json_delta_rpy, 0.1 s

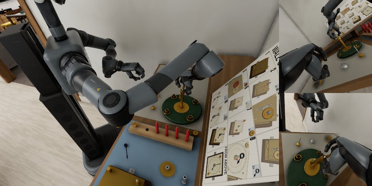R 504 -373 141, -8 4 -100, 10 99 3, 16, tips 17 24 107, 26 69 109, 6 44 74, -13 40 66. L 382 -133 109, 47 -33 -82, -67 47 -58, 3, tips 17 -33 108, 25 -61 109, 6 -44 75, -13 -40 67. Base. Camera 165 -822 629, 20 73 -66, 92 -38 -14

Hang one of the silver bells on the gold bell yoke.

{"right": {"position": {"x": -0.4, "y": -0.1, "z": 6.5}}}
